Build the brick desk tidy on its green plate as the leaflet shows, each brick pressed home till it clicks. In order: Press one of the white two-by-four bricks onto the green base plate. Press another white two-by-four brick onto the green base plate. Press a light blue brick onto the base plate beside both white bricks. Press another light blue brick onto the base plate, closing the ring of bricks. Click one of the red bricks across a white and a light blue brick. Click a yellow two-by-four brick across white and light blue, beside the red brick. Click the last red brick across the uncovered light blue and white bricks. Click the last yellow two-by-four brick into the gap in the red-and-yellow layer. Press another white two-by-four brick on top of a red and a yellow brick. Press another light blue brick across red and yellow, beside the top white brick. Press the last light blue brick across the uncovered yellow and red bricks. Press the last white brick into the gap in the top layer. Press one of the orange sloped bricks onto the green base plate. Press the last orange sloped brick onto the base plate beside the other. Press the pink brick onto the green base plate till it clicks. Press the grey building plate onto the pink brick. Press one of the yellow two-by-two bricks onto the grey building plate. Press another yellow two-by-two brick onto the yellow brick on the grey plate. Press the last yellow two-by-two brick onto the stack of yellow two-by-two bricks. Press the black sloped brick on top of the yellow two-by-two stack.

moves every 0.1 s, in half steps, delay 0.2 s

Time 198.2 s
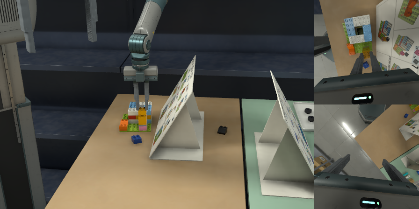C523 R443559467500600500582500557128e359504482 L475672631500600500600500497025e492547692

L496520501
L496510501
L498502501
L498500501
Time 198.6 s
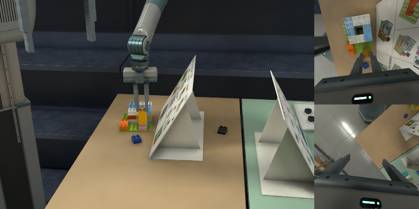C523 R442559468500600500582500557128e359504483 L475673630501600500600499497025e493549691

hold
hold
hold
hold
